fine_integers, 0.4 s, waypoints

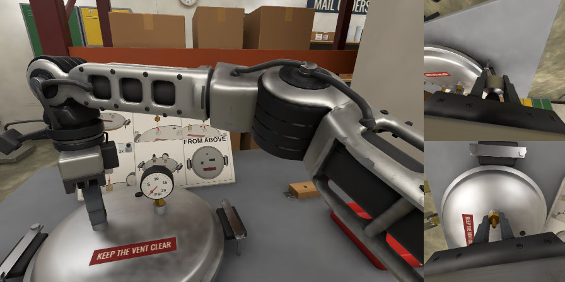R 454 83 102, 0 -1 -100, 97 22 -1, 21. L 360 265 120, 44 -24 -87, 48 88 0, 33. Base. Head -15 21. Camera 130 -25 333, 90 -25 -35, -27 -96 0
45444,8348,10160,19558,24576,-129,2135,36028,26520,12041,6486,25486,-1760,3337,0,0,0,-2692,3586

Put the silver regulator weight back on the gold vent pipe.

45476,8438,10160,28149,14003,-137,35,36012,26502,12080,6485,25486,-1761,1,-13,-2,1,-2686,3585
